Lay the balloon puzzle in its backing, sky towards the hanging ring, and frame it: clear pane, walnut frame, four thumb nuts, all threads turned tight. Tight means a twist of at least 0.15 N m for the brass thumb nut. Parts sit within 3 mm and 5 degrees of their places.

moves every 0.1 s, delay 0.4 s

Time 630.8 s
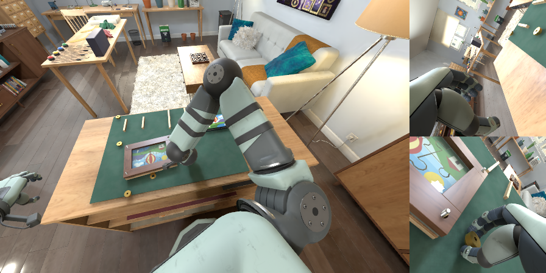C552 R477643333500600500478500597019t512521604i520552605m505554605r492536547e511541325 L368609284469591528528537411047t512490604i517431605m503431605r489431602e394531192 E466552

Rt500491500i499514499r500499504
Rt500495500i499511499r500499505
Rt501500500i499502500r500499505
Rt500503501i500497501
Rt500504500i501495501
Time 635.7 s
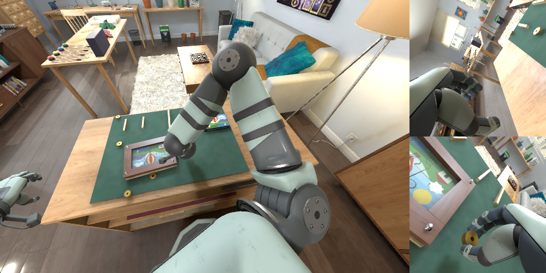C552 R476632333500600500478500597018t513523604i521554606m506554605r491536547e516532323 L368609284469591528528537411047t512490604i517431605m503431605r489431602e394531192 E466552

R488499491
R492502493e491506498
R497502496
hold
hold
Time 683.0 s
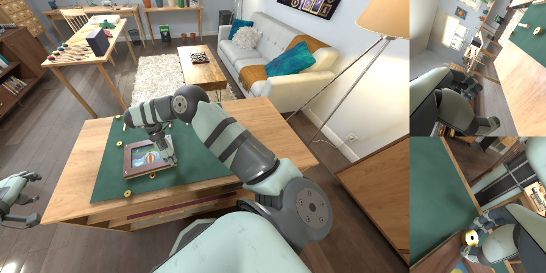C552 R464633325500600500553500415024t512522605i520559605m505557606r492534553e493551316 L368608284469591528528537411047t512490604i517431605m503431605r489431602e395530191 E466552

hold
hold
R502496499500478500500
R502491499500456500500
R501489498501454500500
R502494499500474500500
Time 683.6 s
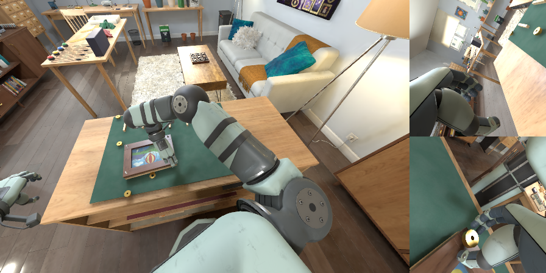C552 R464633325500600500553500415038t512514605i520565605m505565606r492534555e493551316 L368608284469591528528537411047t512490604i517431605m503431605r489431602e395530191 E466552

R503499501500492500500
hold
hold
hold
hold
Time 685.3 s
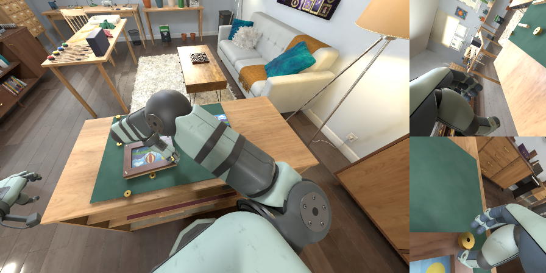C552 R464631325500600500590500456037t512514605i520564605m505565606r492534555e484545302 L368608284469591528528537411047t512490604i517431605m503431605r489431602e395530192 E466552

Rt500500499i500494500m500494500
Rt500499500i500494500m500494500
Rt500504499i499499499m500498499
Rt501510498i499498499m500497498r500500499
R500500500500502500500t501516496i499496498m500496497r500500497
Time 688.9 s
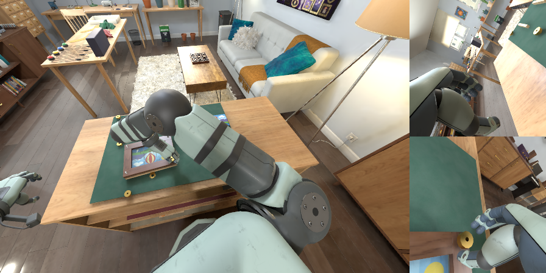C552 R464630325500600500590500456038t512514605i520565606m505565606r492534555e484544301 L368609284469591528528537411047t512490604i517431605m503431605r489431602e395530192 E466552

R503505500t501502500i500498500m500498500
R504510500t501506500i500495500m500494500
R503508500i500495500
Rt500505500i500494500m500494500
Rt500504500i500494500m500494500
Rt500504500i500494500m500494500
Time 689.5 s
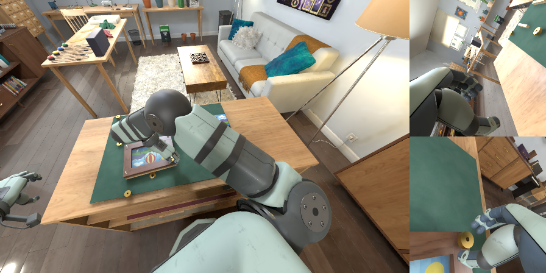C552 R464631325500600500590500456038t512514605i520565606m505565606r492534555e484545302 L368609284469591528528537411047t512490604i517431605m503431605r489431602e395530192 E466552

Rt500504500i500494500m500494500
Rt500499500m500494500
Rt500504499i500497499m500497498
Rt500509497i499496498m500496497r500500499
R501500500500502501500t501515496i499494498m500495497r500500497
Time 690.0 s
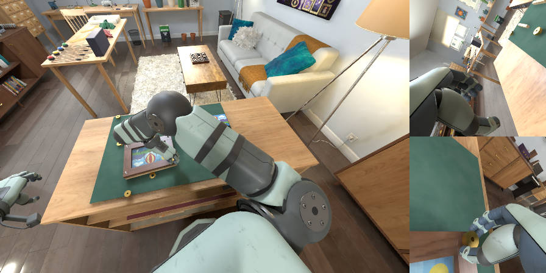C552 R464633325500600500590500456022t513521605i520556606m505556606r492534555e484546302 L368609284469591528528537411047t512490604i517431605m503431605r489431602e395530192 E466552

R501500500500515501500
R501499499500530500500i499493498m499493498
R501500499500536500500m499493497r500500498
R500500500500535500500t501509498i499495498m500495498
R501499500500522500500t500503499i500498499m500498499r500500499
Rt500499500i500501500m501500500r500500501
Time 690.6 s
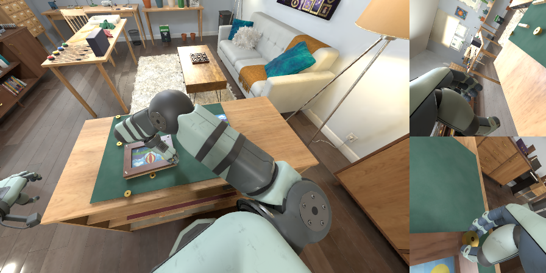C552 R464633325500600500585500448019t513523604i520555606m506554605r492534553e485547305 L368609284469591528528537411047t512490604i517431605m503431605r489431602e395530192 E466552

Rm501500500
Rt500499500i500501500m500501500
Rt500499500
Rt500497500i500503500m500503500
Rt500493500i499508500m500508499r500500501
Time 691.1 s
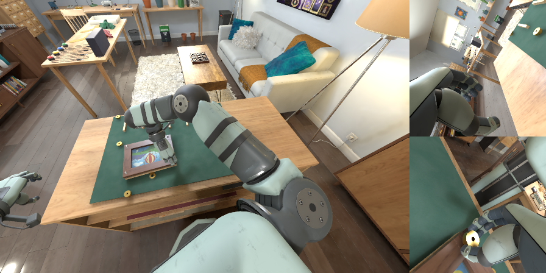C552 R464633325501600500552500415021t512522604i520555605m505556606r492534551e493551317 L368608284469591528528537411047t512490604i517431605m503431605r489431602e394530191 E466552

Rt500492500i499510500m500509499r500500502
Rt500495500i500506499m500506499r500500503
Ri500502500
hold
hold
hold
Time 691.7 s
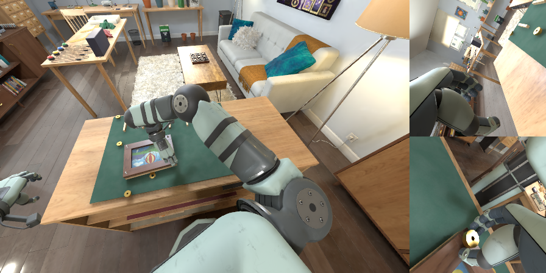C552 R464633325500600500553500415034t512516604i520563606m506563605r492534553e493551317 L368609284469591528528537411047t512490604i517431605m503431605r489431602e395530191 E466552

R501496499500478500500
R501491499500456500500
R501489497500453500500
R502494498500473500500
hold
hold
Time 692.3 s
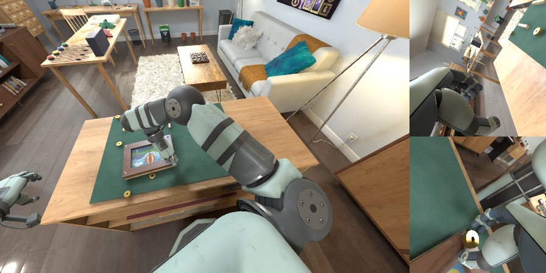C552 R463632324500600500571500429039t512514604i520566606m506565605r492534555e490550312 L368608284469591528528537411047t512490604i517431605m503431605r489431602e394530191 E466552

hold
hold
hold
hold
hold
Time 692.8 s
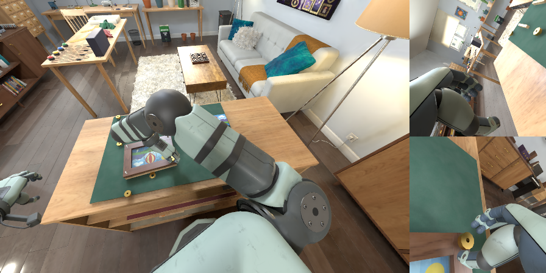C552 R464630325500600500590500457039t512514604i520566606m506565605r492534555e484544301 L368608284469591528528537411047t512490604i517431605m503431605r489431602e395530192 E466552

hold
hold
hold
hold
R503505500t500503501i500496500m500498501
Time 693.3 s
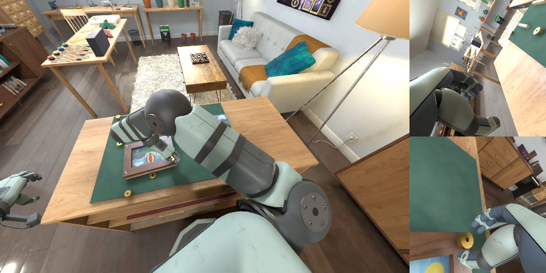C552 R464630325500600500590500456039t512514604i520566606m506565605r492534555e484544301 L368609284469591528528537411047t512490604i517431605m503431605r489431602e395530192 E466552

R503510500t500505501i500494500m500496501
R502508500t500505500m500495500
Rt500506500i500494500m500494500
R502500499t500506500i500494500m500494500
Ri500494500m500495500
Rt500505500i500494500m500494500
Rt500500499i500499500m500494500
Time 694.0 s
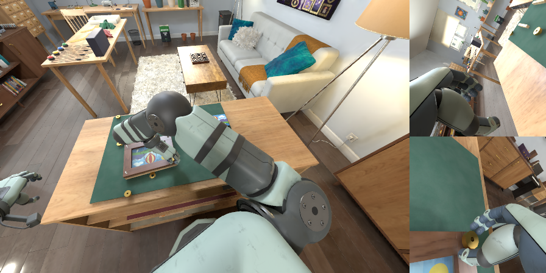C552 R464633325500600500590500456031t512518605i520561606m506562606r492534555e484546302 L368609284469591528528537411047t512490604i517431605m503431605r489431602e395530192 E466552

Rt500503499i500497499m500499499
Rt501509498i499495499m499498499
Rt501514497i499493498m499496498r500500498
Rt502516496i499492498m499494498
R502499499500508500500r500500497
R502499499500523500500
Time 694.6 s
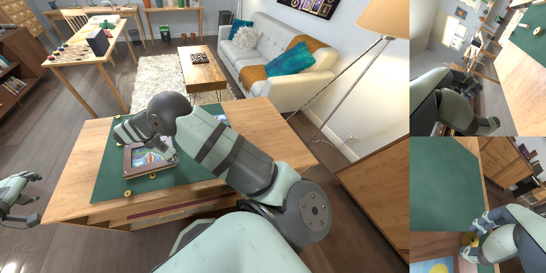C552 R464633325500600500590500456020t512522605i520554606m505555605r492534555e484546303 L368609284469591528528537411047t512490604i517431605m503431605r489431602e395530192 E466552

R501500499500534500500r500500498
R501500500500537501500r500500498e523510533
R502499500500529501500t501507499i499496499m500497499r500500499
R502499500500514500500t500499500i500499500m500499500r500500501
Ri500501500m500500499
Rt501499500m500501500
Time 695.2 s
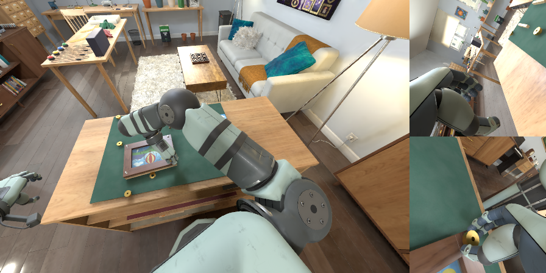C552 R464633325501600500568500427018t512523605i521554606m505555605r492534552e487549309 L368609284469591528528537411047t512490604i517431605m503431605r489431602e395530192 E466552

Rt501499500i500501500
Ri500501500m500501500
Rt500495500i500505500m500505500
Rt500493500i499510499m500509499r500500502
Rt500493499m500509499
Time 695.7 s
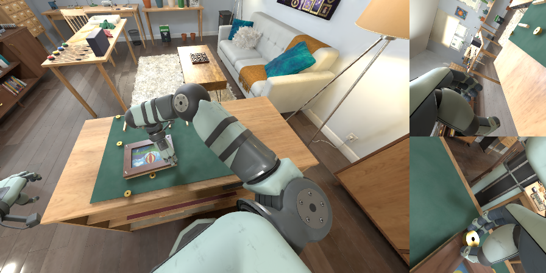C552 R464633325501600500553500415022t512521605i521556606m505557606r492534552e494551317 L368609284469591528528537411047t512490604i517431605m503431605r489431602e395530192 E466552

Rt501496500m500505500r500500502
Ri500501500m500501500r500500502
hold
hold
hold
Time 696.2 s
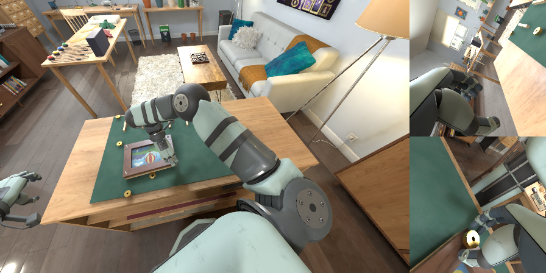C552 R464633325500600500553500415037t512515604i520565605m505565605r492534554e493551317 L368609284469591528528537411047t512490604i517431605m503431605r489431602e395530191 E466552

R501496499500478500500
R502491499500455500500
R501489497500453500500
R502494498500474500500
R503499501500491500500
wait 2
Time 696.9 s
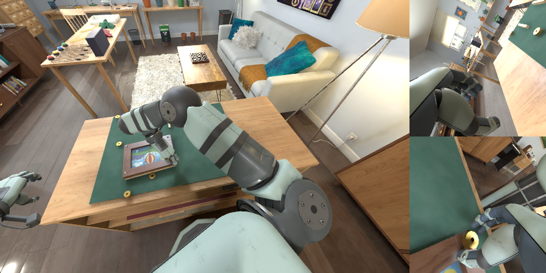C552 R464631325500600500578500437039t513514605i520565605m505565605r492534555e486547306 L368608284469591528528537411047t512490604i517431605m503431605r489431602e395530191 E466552

hold
hold
hold
hold
hold
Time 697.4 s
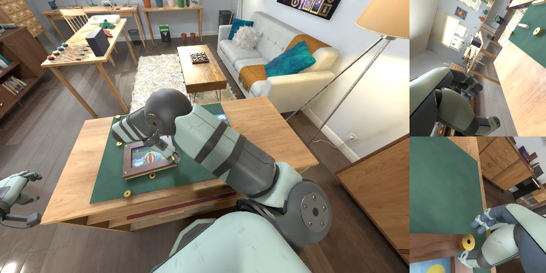C552 R464630325500600500591500458039t513514605i520565605m505565605r492534555e484544301 L368608284469591528528537411047t512490604i517431605m503431605r489431602e395530191 E466552

hold
hold
hold
R501505499t500504500i500497500m501497500
R501511499t500506500i500495500m501495500
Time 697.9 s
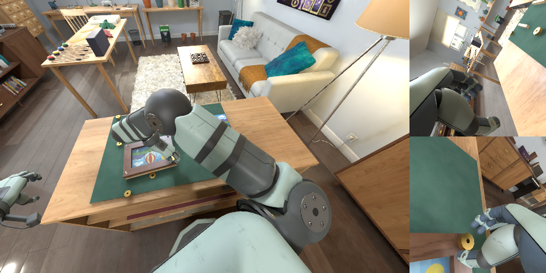C552 R464630325500600500590500457039t513514605i520565605m505565605r492534555e484544301 L368608284469591528528537411047t512490604i517431605m503431605r489431602e395530192 E466552

R501509499t500506500i500495500
Rt500506500i500495500m500495500
Rt500505500i500495500m500495500
Rt500505500i500495500m500495500
R502499499t500505500i500494500m500495500
Rt500500499i500499500m500495500
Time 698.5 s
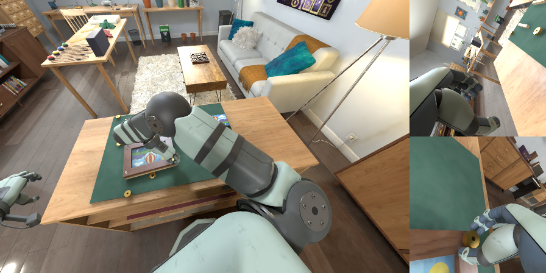C552 R464633325500600500590500457029t513519605i520560605m506561605r492534555e483546302 L368608284469591528528537411047t512490604i517431605m503431605r489431602e395530192 E466552

Rt500503499i499498500m499500500
Rt500509498i499496499m499498499r500500499
R501500500500503501500t501514496i499494498m500497498r500500497
R501500499500516501500t501516496i499493498m500495498
R501499499500530500500
R502499500500537500500t501514496i498492498m500494498r500500498
R502499500500536500500t501510497i499494498m500495498
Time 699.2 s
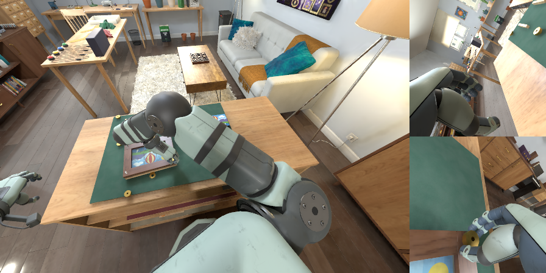C552 R464633325500600500590500457021t513522605i520555606m505556605r492534555e483546302 L368608284469591528528537411047t512490604i517431605m503431605r489431602e395530192 E466552

R501499500500522500500t501503499i500498499m500498499r500500499
R501499499t501499500i501500500m500500499r500500501
Rt501499500i500501500m500501500
Rt501499500
Rt500499500i499501500m500501500
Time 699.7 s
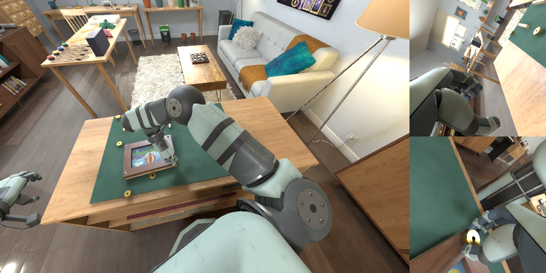C552 R464633325500600500558500419019t512524604i520556606m505556605r492534552e492550315 L368608284469591528528537411047t512490604i517431605m503431605r489431602e395530191 E466552

Rt500497500i499503500m500503500
Rt500493500i499507500m500506500r500500501
Rt500492500i500508499m500508500r500500502
Ri500505500m500505500r500500502
Ri500502500r500500502
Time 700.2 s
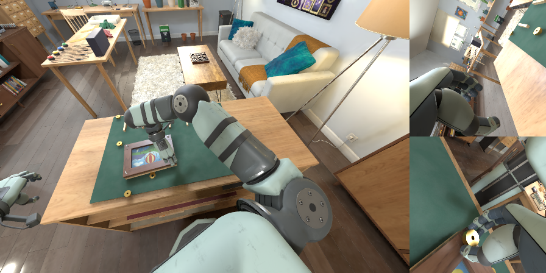C552 R464633325500600500553500415023t513522605i521558606m505558605r492534553e493551317 L368608284469591528528537411047t512490604i517431605m503431605r489431602e395530191 E466552

hold
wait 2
R502496499500478500500
R502491499500456500500
R501489498500454500500
R502494499500473500500
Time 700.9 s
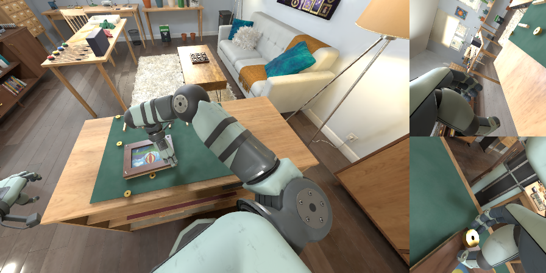C552 R464633325500600500553500415039t512514605i520565606m506565605r492534555e493551317 L368608284469591528528537411047t512490604i517431605m503431605r489431602e395530191 E466552

R503499501500491500500
hold
hold
hold
hold
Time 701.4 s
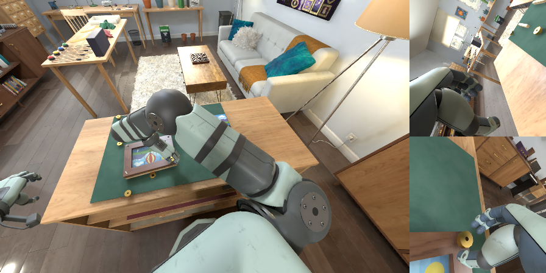C552 R464630325500600500590500456039t512514605i520565606m506565605r492534555e484544302 L368609284469591528528537411047t512490604i517431605m503431605r489431602e395530192 E466552

hold
hold
hold
hold
hold
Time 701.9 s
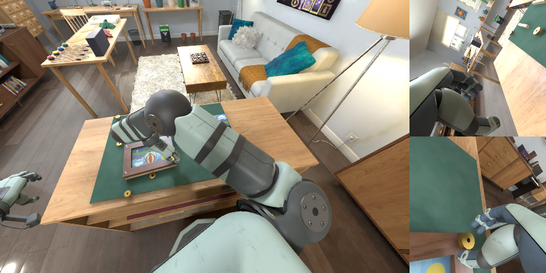C552 R464630325500600500590500457039t512514605i520565606m506565605r492534555e484544301 L368609284469591528528537411047t512490604i517431605m503431605r489431602e395530192 E466552

hold
R502505499t500504500i500496500m500497500
R502510498t500506500i500494500m500495500
R502508499
Rt500505500i500494500m500495500
Rt500504500i500494500m500495500
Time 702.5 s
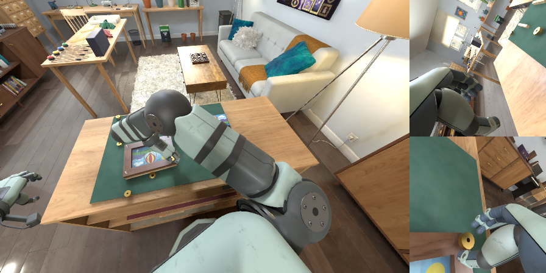C552 R464630325500600500590500456039t512514605i520565606m506565605r492534555e484544301 L368608284469591528528537411047t512490604i517431605m503431605r489431602e395530192 E466552

Rt500504500i500494500m500495500
R502499499t500504500i500494500m500495500
Rt500499500i500499500m500495500
Rt500502499i499497499m500499500
Rt501507498i499495498m500498499r500500499
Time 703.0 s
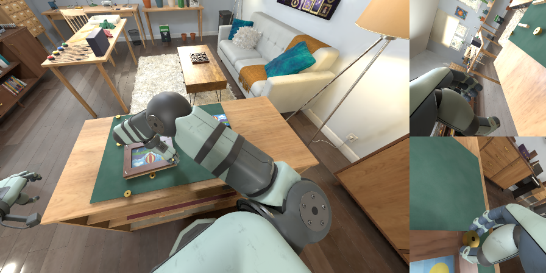C552 R464633325500600500590500456023t513521605i520556606m505557605r492534555e484546302 L368608284469591528528537411047t512490604i517431605m503431605r489431602e395530192 E466552

Rt501513497i499493498m500497498r500500497
Rm500496498
Rt501512497i499493498m499495498
R501499500r500500498
Rr500500498
Rm500495498r500500498
hold
Rr500500498
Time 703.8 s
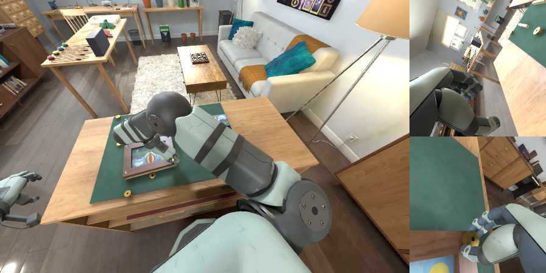C552 R464633325500600500590500456019t512523604i520554606m505555605r492534553e484546302 L368609284469591528528537411047t512490604i517431605m503431605r489431602e395530192 E466552

R501499499500508500500
R501499499500523501500
R502499500500534501500r500501498
R502499500500538500500t502512497i498492498m500494498e525510535
R502499500500530500500t501506499i499496499m500497499r500500499
R502499500500514500500t501500500i501500500m500499500r500499501
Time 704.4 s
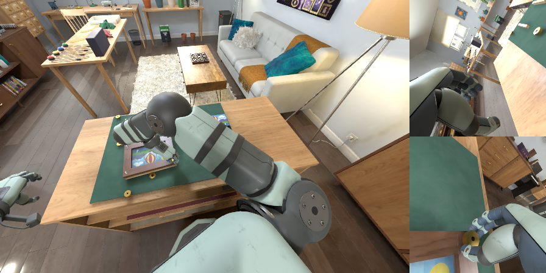C552 R464633325501600500588500452019t512523604i521554606m505555605r492534549e484547303 L368608284469591528528537411047t512490604i517431605m503431605r489431602e395530192 E466552

Rt501499500i500501500m500501500
R501499499t501499500i500501500
Rt501499500i500501500m500501500
Ri500501500m500501500
Rt500495500i500505500m500505500r500500501
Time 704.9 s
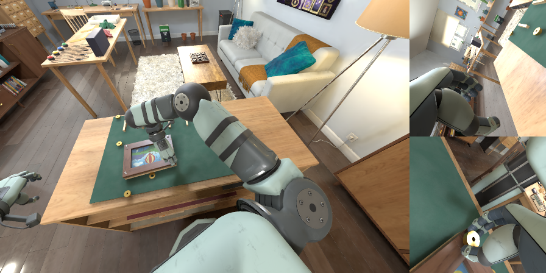C552 R464633325500600500553500415020t511523604i520555606m505556605r492534548e493550317 L368608284469591528528537411047t512490604i517431605m503431605r489431602e395530191 E466552

Rt500492500i499509500m500508500r500500503
Rt500493500r500500504
Rr500500505
hold
Rr500500503
